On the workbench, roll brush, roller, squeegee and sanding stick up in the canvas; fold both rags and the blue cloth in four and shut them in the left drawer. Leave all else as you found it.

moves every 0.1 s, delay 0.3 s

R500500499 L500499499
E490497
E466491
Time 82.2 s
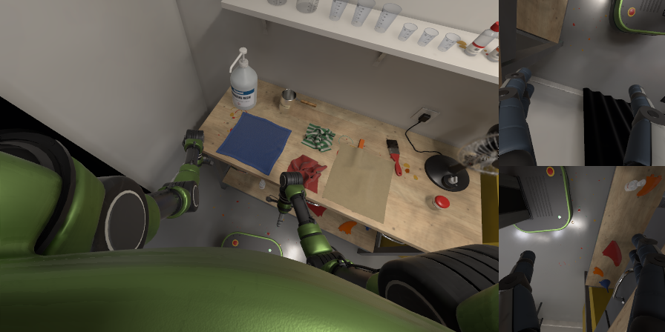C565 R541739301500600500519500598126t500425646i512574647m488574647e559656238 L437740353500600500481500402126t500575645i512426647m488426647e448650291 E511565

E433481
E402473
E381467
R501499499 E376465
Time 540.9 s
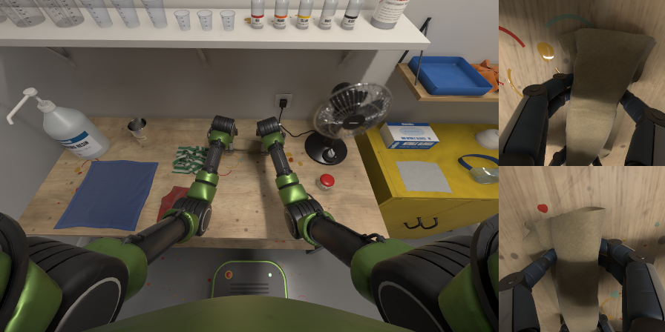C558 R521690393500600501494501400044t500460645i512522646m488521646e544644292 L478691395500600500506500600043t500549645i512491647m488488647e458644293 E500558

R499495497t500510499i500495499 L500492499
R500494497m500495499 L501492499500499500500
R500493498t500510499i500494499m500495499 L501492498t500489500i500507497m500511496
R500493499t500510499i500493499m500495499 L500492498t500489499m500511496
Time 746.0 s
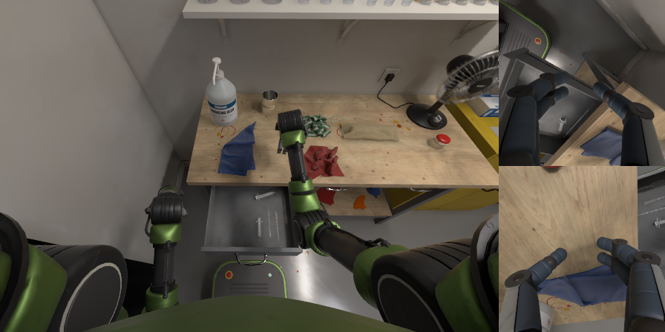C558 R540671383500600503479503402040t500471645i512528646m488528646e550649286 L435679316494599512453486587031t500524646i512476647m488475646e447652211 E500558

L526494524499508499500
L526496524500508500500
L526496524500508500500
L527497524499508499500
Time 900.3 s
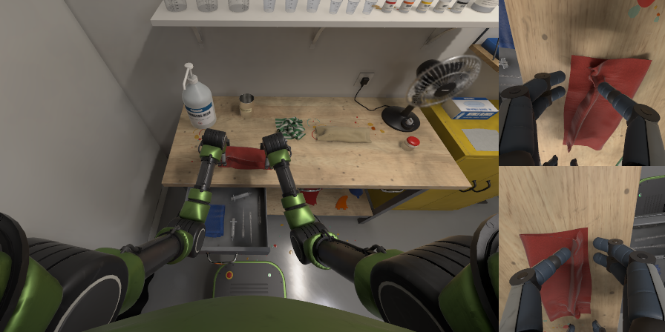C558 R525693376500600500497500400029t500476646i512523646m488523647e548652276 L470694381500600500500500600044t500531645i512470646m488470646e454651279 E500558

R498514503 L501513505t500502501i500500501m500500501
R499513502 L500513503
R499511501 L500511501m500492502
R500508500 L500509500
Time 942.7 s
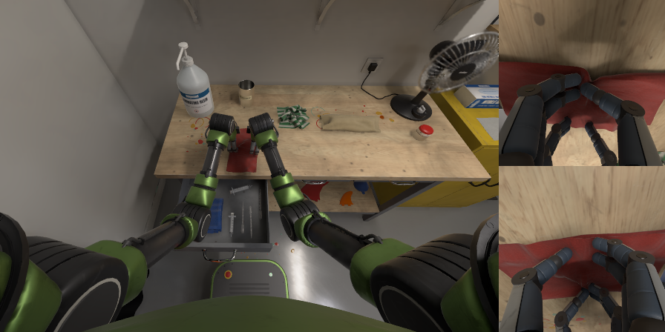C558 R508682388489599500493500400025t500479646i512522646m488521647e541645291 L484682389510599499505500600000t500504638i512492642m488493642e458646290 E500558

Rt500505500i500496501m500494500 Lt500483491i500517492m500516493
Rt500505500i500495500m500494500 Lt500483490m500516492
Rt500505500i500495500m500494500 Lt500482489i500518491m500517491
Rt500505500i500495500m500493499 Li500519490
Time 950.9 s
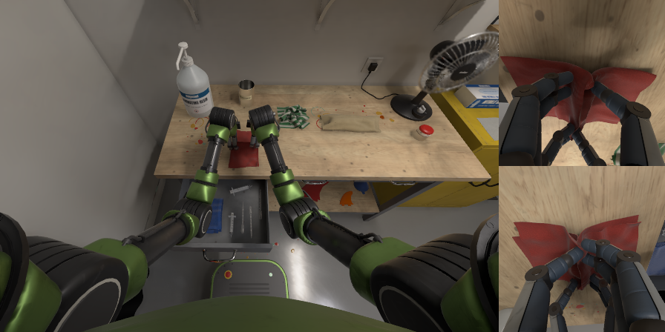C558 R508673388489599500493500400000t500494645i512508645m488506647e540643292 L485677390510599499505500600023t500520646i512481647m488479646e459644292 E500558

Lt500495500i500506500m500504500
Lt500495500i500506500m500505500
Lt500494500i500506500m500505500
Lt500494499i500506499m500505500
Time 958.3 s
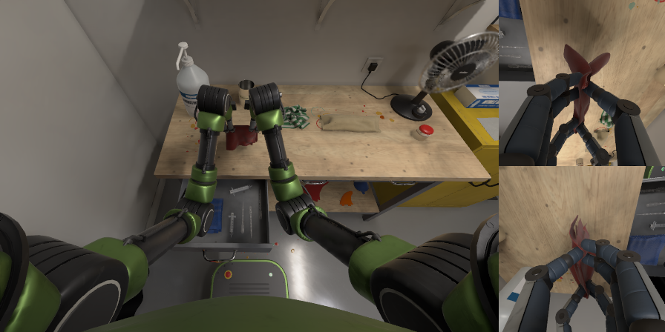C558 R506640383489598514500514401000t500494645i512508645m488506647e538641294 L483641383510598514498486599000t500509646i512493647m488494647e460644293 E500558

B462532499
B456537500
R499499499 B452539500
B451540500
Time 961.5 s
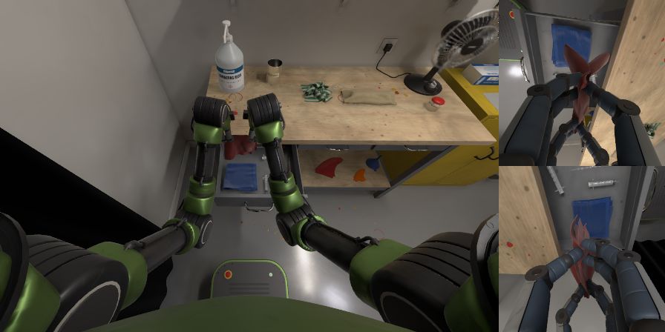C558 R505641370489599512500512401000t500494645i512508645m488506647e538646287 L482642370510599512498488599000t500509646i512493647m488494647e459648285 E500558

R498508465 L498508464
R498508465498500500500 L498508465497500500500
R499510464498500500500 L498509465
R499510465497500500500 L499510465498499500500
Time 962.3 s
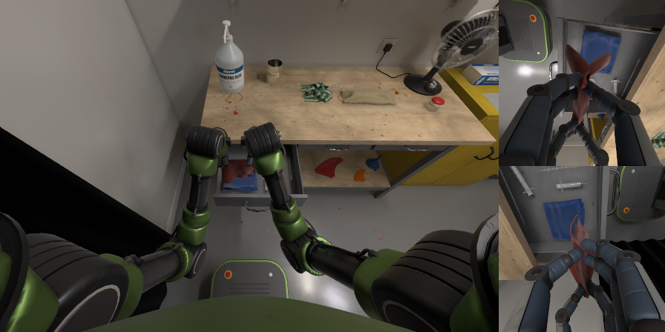C558 R504647345489599507500507400000t500494645i512508645m488506647e542653271 L480648345510599507498493600000t500509646i512493647m488494647e455655266 E500558

R500512466497500500500 L500512466497500500500
R501512466497500500500 L500512466496500500500
R501513466496500500500 L500513466496500500500
R501515467496500500500 L500515467496500500500
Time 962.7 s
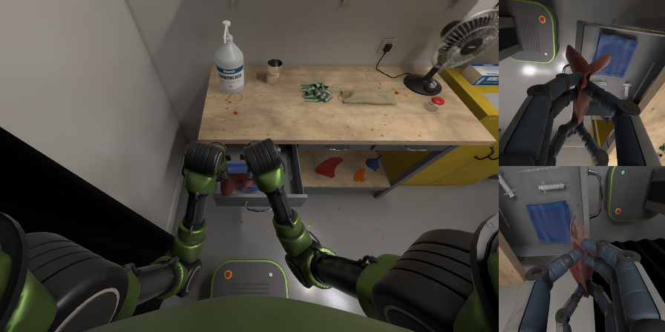C558 R504651335489599504500504400000t500494645i512508645m488506647e545656262 L480652335510599504498496600000t500509646i512493647m488494647e452657256 E500558

R500518470496500500500 L500518469496500500500
R500522473496500500500 L500522473496500500500
R500527480496500500500 L500527480496500500500
R501531488496499500500 L500531488497500500500
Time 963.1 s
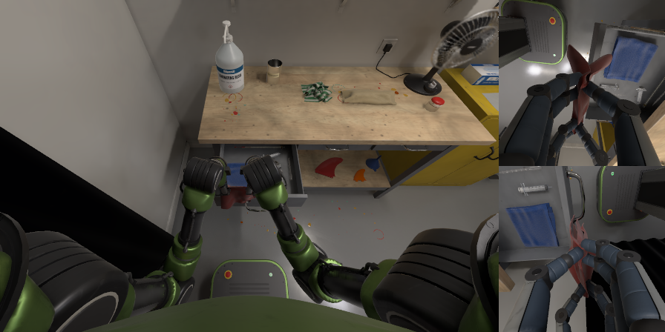C558 R504656322489599500500500400000t500494645i512507645m488506647e550657254 L480657322510599500498501600000t500509646i512493647m488494647e447658245 E500558

R501534495 L500533495497500500500
R501533501498500500500 L500532500
R501526509 L500526508
R500517515 L500517515
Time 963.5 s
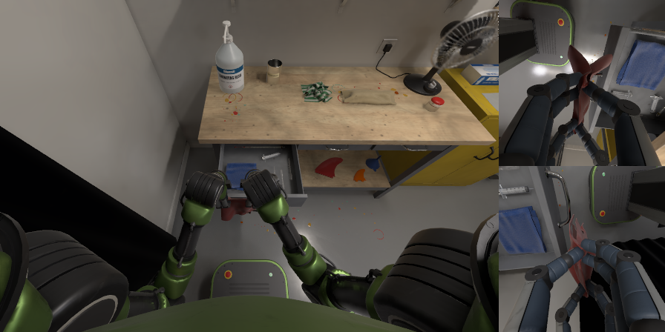C558 R504665315489599495500495400000t500494645i512507645m488506647e556658247 L480666315510599495498505600000t500509646i512493647m488494647e442658236 E500558

R500509517 L500509517
R500504514 L500504515
R501501509 L500501509
R501500503
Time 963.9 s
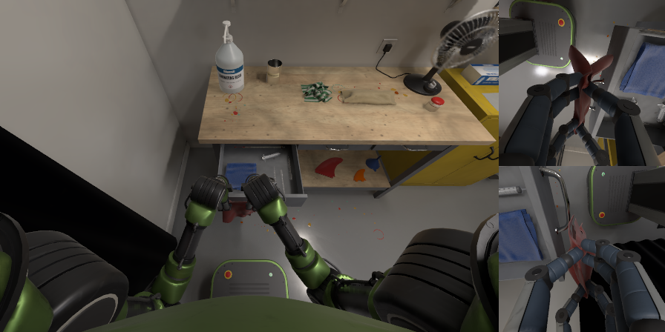C558 R504675317489599493500493400000t500494645i512507645m488506647e558658245 L480676317510599493498507600000t500509646i512493647m488494647e441657233 E500558

hold
hold
hold
hold
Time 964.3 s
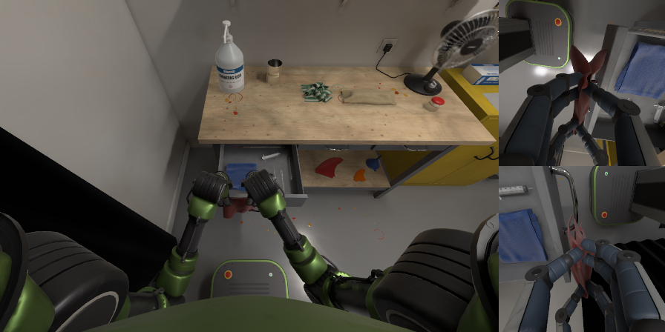C558 R504676321489599493500493400000t500494645i512507645m488506647e557658246 L480677321510599493498507600000t500509646i512493647m488494647e443658236 E500558

hold
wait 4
R500500504 L500500503
R500500509 L500500509
R500500515 L500501515
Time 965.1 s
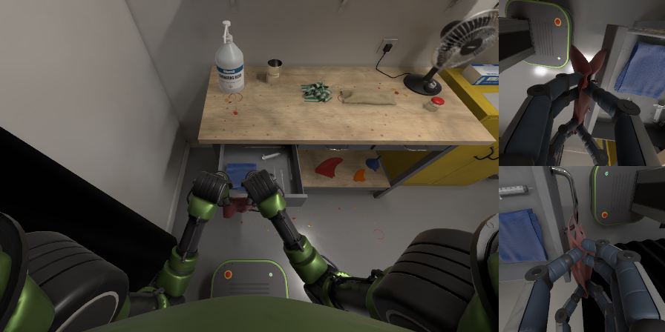C558 R504676321489599493500493400000t500494645i512507645m488506647e557658246 L480677321510599494498507600000t500509646i512493647m488494647e443658236 E500558

R500501519 L500501520
R501502522 L500502522
R500503523 L500502523
R501503523 L500503523
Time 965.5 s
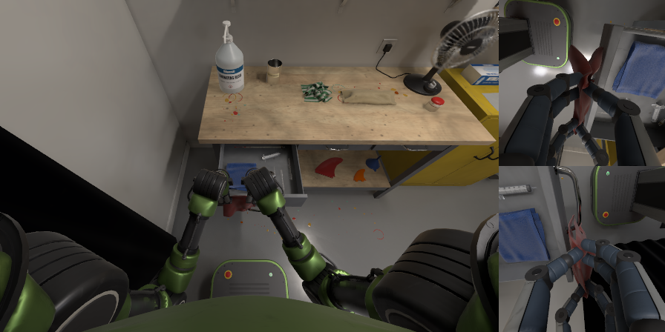C558 R503676324489599493500493400000t500494645i512507645m488506647e555658248 L480677324510599493498507600000t500509646i512493647m488494647e444658238 E500558

R500504522 L500503522
R500504522 L500504522
R500504522 L499504522
R501505522 L499505523
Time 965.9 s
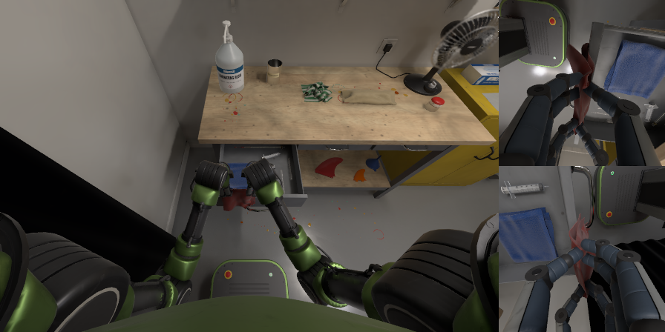C558 R504677332489599493500493400000t500494645i512507645m488506647e552658253 L480679332510599493498507600000t500509646i512493647m488494647e447658245 E500558

R501505523501500500500 L500505522501500500500
R501506522 L500506522
R500507521 L500507521
R500508521501500500500 L500508521501500500500
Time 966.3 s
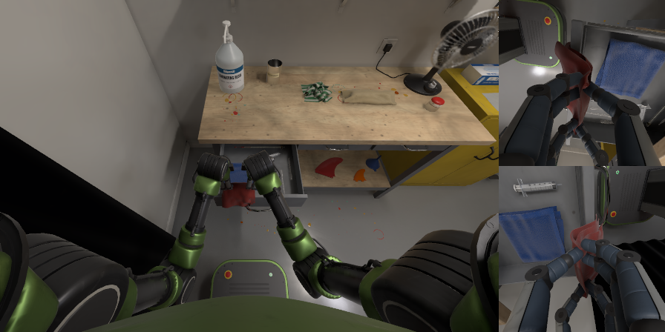C558 R503679340489599493500493400000t500494645i512507645m488506647e550657258 L480680340510599493498507600000t500509646i512493647m488494647e449658251 E500558

R500509521 L500508521
R500509521 L500509521
R501510520501500500500 L500510521502500500500
R501510520502500500500 L500511520
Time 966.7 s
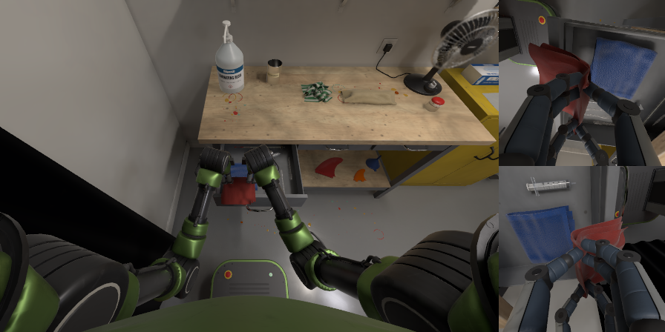C558 R503682348489599493501493400000t500494645i512507645m488506647e548656263 L480683348510599494498507600000t500509646i512493647m488494647e451657257 E500558

R500511519 L500511519
R500512518 L500512518
R500514518 L500513518
R501515517501500500500 L500514518501500500500
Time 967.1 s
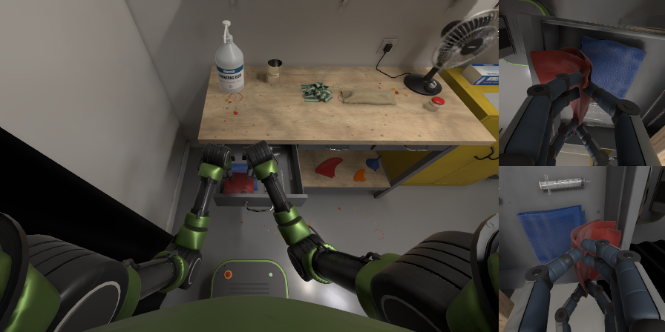C558 R504685356489599494501494400000t500494645i512507645m488506647e546655267 L480687355510599495498505600000t500509646i512493647m488494647e452657261 E500558

R500515517 L500515517
R500515517 L500515516
R500515517501500500500 L500515517502499500500
R500515517502500500500 L499515517
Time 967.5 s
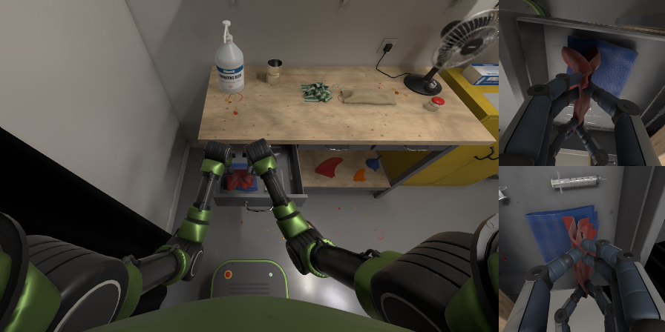C558 R503690362489599495501495400000t500494645i512507645m488506647e545654271 L480691362510599495498505600000t500509646i512493647m488494647e453655266 E500558

R501515517 L499515517502500500500
R501515517 L500514517
R501514517502500500500 L500514517502500500500
R500514517 L500514517
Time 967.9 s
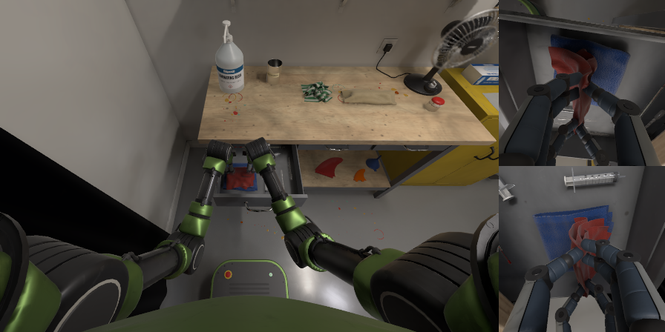C558 R503696369490599496501496400000t500494645i512507645m488506647e544652275 L480697368510599496497504600000t500509646i512493647m488494647e454654270 E500558

R500514517 L500514517
R500514517502500500500 L500515517502500500500
R500515516 L500514517
R500513515 L500513515
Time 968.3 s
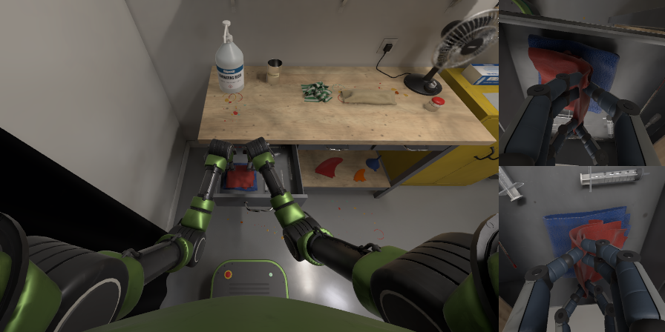C558 R503701375490599498501498400000t500494645i512507645m488506647e543650279 L480703375510599498498502600000t500509646i512493647m488494647e454653274 E500558

R501511513 L500511513
R501508510501501500500 L500509510501500500500
R501506507 L500506507
R500503504501500500500
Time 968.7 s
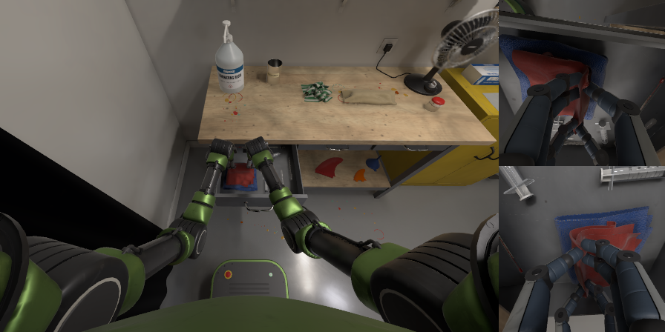C558 R503707381490599499501499400000t500494645i512507645m488506647e542648284 L480708381510599499498501600000t500509646i512493647m488494647e455651279 E500558

R500501501
hold
hold
hold
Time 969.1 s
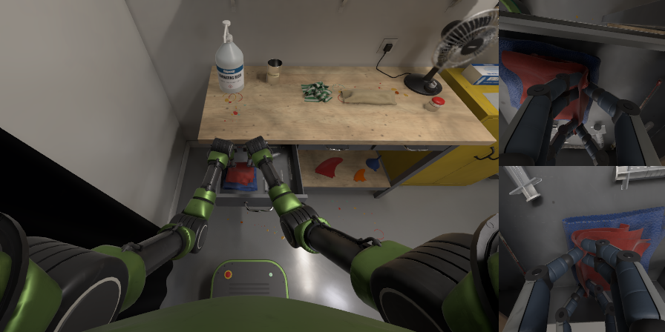C558 R503709384490599499500499400000t500494645i512507645m488506647e541647286 L480711384510599500498500600000t500509646i512493647m488494647e456650282 E500558

hold
hold
hold
L500499500
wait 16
R501492497 L500493496
R501485494 L500485493
R500475490 L500475489
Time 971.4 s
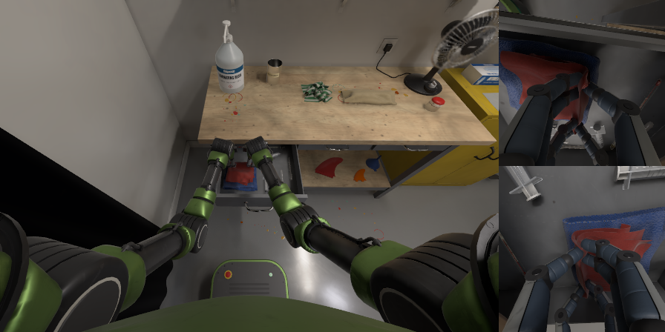C558 R503710385490599500501500400000t500494645i512507645m488506647e541647287 L480711384510599500498500600000t500509646i512493647m488494647e456650282 E500558

R500469486 L500469487
R500466483 L500465485
R501465482 L500465483
R500465482 L500465481
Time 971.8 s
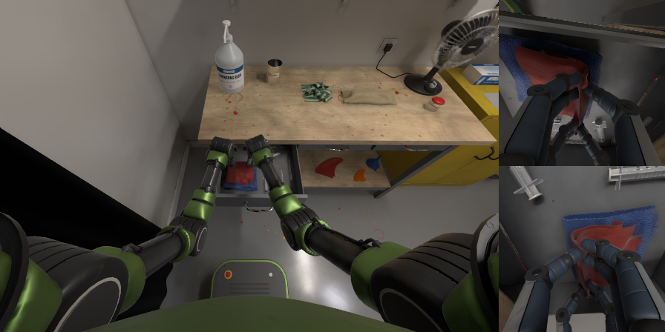C558 R503704382490599500501500400000t500494645i512507645m488506647e541648285 L480705382510599500498500600000t500509646i512493647m488494647e455651280 E500558

R500466481 L500465481
R500466480 L500466480
R501467479 L500467479
R501468478 L500467478
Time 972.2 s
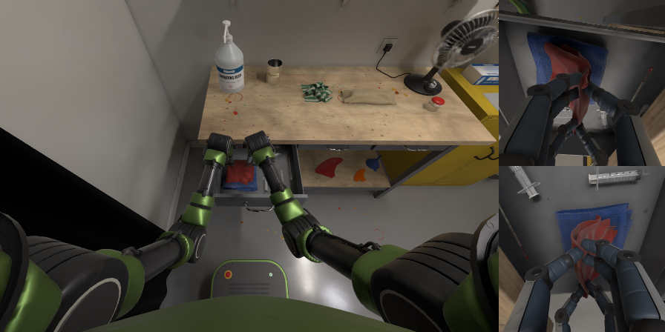C558 R503692377489599500501500400000t500494645i512507645m488506647e542650280 L480693377510599500498500600000t500509646i512493647m488494647e455652276 E500558

R501468477 L500468476
R500470475 L500470475
R500471473 L500472473
R500473471 L500473471
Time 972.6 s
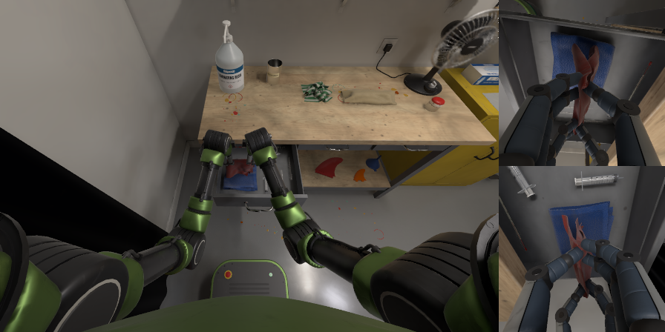C558 R503680370489599500501500400000t500494645i512507645m488506647e543651277 L480682369510599500498500600000t500509646i512493647m488494647e454654272 E500558

R501475470 L500474470
R501477468 L501476469
R500478468 L501478468
R500480466 L500479467
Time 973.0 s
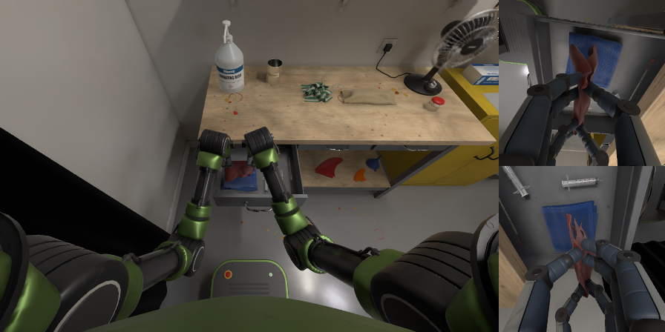C558 R503670360489599500501500400000t500494645i512507645m488506647e544653273 L480672360510599501498500600000t500509646i512493647m488494647e454655268 E500558

R500481466 L500482465
R500485464 L500485464
R501489462 L500489462
R501494461499500500500 L500494462
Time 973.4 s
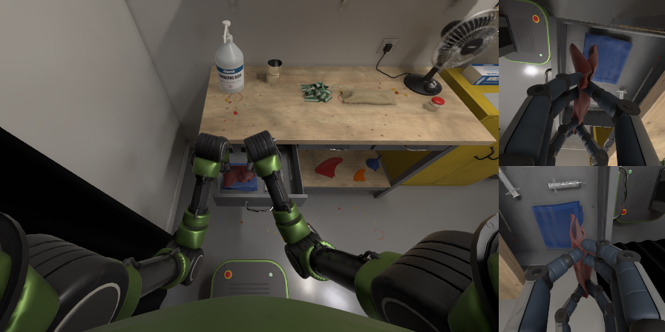C558 R503663349489599500501500400000t500494645i512507645m488506647e544654269 L480664349510599500498500600000t500509646i512493647m488494647e453656263 E500558

R501498461498500500500 L501497461498500500500
R500500461 L500500461
R500501461497500500500 L500501461497500500500
R500502462 L500502461
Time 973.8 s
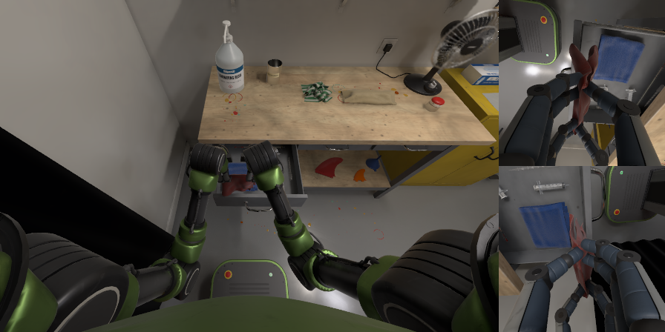C558 R504659338489599500500500400000t500494645i512507645m488506647e547656262 L480661338510599500498500600000t500509646i512493647m488494647e451657255 E500558

R500504462497500500500 L500503462497500500500
R501510466497500500500 L500510466497500500500
R501517471497500500500 L500517471497500500500
R500526480497500500500 L500527480497500500500
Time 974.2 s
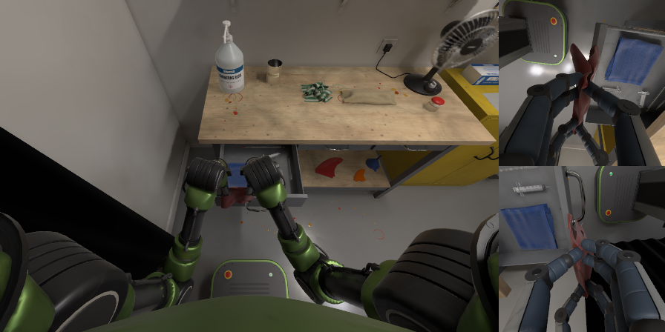C558 R503660323489599497500497400000t500494645i512507645m488506647e550657254 L480661323510599498498502600000t500509646i512493647m488494647e448658246 E500558

R500532488 L500532488
R500532497 L500532497
R501528503499500500500 L500528503
R501521507 L500521506
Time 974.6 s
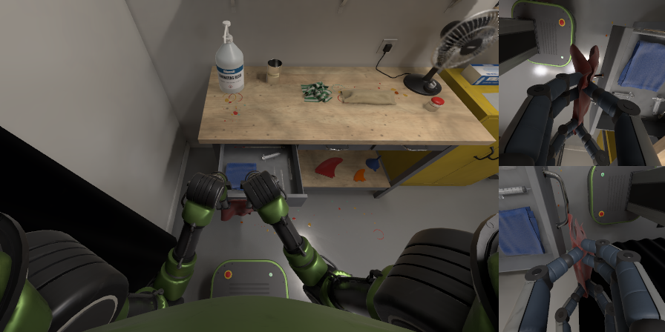C558 R503667314489599494500494400000t500494645i512507645m488506647e556658247 L480668314510599494497506600000t500509646i512493647m488494647e442658236 E500558

R501515507 L500514507
R500508505 L500508505
hold
hold
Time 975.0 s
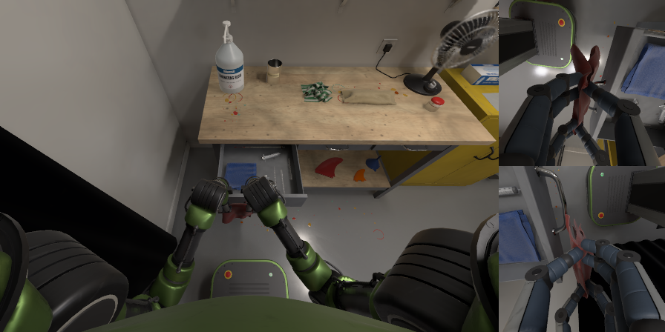C558 R504676315490599493500493400000t500494645i512507645m488506647e560658243 L480678315510599493497507600000t500509646i512493647m488494647e440657231 E500558

hold
hold
hold
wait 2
R501498502 L500497502
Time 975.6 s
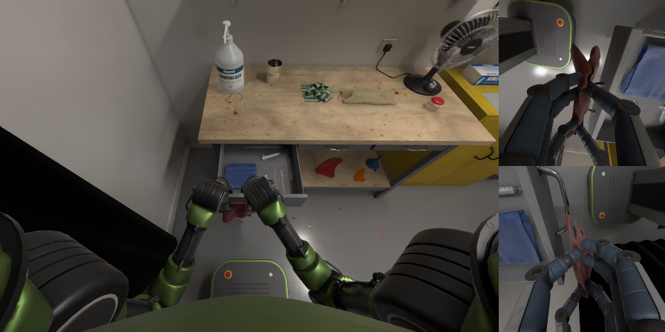C558 R503678316489599493500493400000t500494645i512507645m488506647e560658243 L480679316510599494497507600000t500509646i512493647m488494647e440657231 E500558

R501495506 L500495506
R500493511 L500493511
R500493515 L500493516
R500496518 L500495518
R500499520 L500498520
R500502520 L500502519
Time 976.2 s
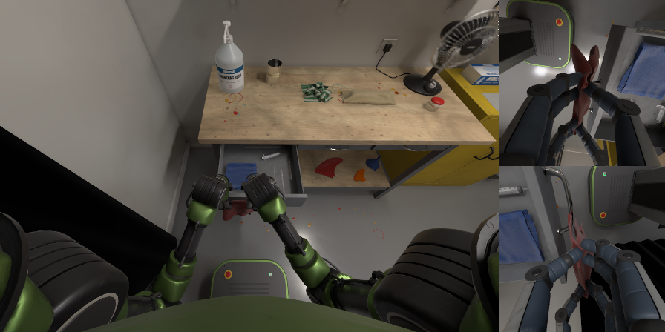C558 R504676318489599493500493400000t500494645i512507645m488506647e558658245 L480678318510599494498507600000t500509646i512493647m488494647e441657233 E500558

R500505519 L500505519
R500507518 L500507518
R501508518 L500508518
R501509518 L500508518
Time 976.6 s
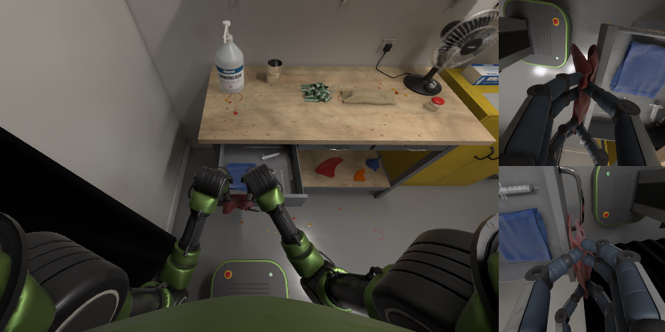C558 R503676326490599493500493400000t500494645i512507645m488506647e555658249 L480677326510599493497507600000t500509646i512493647m488494647e445658239 E500558

R500508518 L500509518
R500509517 L500509517
R500510517 L500509517
R500510517 L500510516
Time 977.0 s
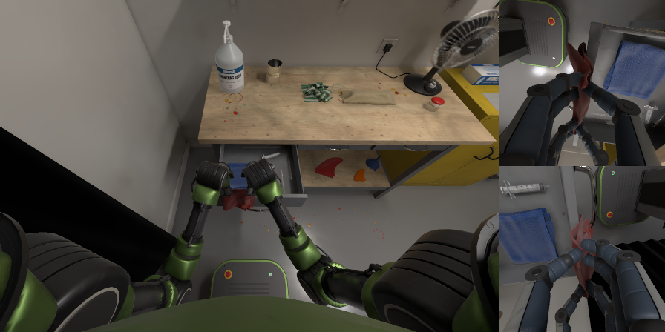C558 R503679333490599493501493400000t500494645i512507645m488506647e553658253 L480680332510599493497507600000t500509646i512493647m488494647e447658244 E500558

R501511516 L500511517
R501512516 L500512516
R500513515 L500513515
R500513514 L500513514
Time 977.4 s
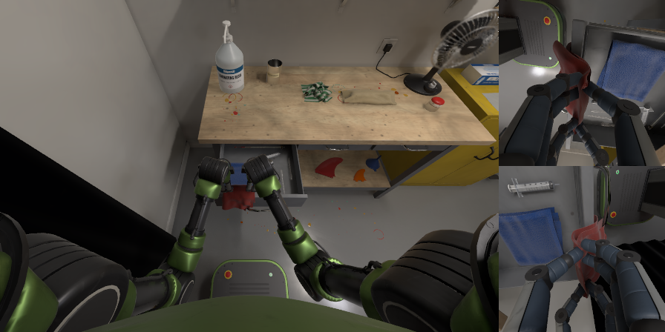C558 R503683339490599493501493400000t500494645i512507645m488506647e551657256 L480684339510599493498507600000t500509646i512493647m488494647e448658248 E500558

R500514513 L500514514
R501515513 L500515513
R500515513 L500515512
R500516512 L500516512
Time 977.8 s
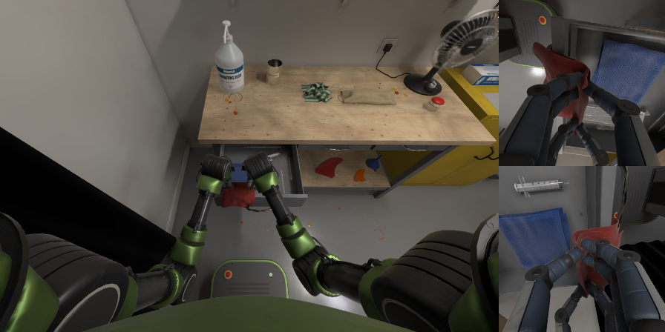C558 R503688344490599493501493400000t500494645i512507645m488506647e550657259 L480689344510599493498507600000t500509646i512493647m488494647e449658251 E500558

R500516511 L500516512
R501516511 L500516511
R501516511 L500516511
R501516511 L500516511
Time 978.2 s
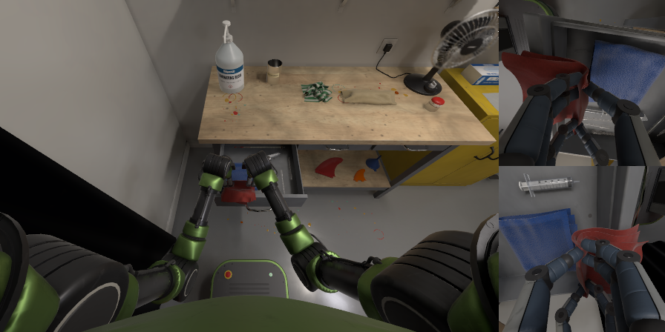C558 R503693349490599493500493400000t500494645i512507645m488506647e549656261 L480695349510599493497507600000t500509646i512493647m488494647e450658254 E500558

R500517511 L500516511
R500517511 L500516511
R500516511 L500516511
R500514513 L500514513
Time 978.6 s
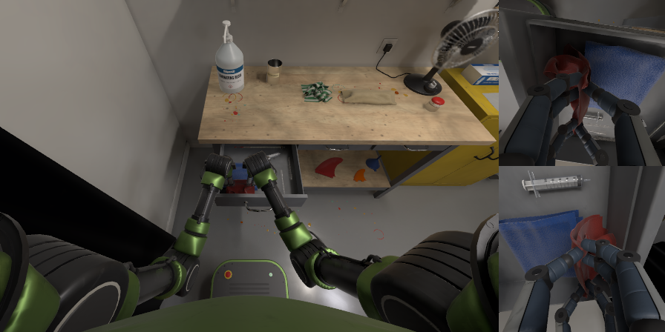C558 R503699353489599493500493400000t500494645i512507645m488506647e548656263 L480701353510599493498507600000t500509646i512493647m488494647e451657257 E500558

R500512515501500500500 L500513514
R501510516 L499510516
R501509517501500500500 L500508518501500500500
R501506519502500500500 L500506519
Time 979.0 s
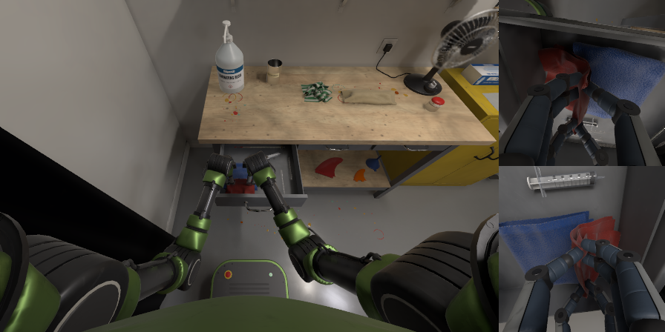C558 R503705358490599493500493400000t500494645i512507645m488506647e547655266 L480706358510599493497507600000t500509646i512493647m488494647e452657260 E500558

R500505519 L500505519502500500500
R500503520502500500500 L499503519
R500502519 L499502520502500500500
R500501520502500500500 L500501520502500500500
